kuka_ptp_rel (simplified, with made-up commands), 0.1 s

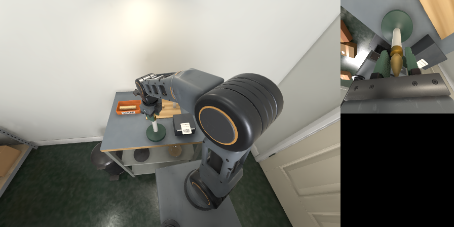R joints -27 5 116 0 60 157, 391 165 177, -1 0 -100, 76 -65 0, 34. Torso joints 411. Base. Camera 14 152 652, 61 -12 -78, -19 -98 0

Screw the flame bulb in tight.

PTP_REL {A1 -0.10, A2 -0.11, A3 -0.09, A4 -0.01, A5 0.18, A6 0.15}
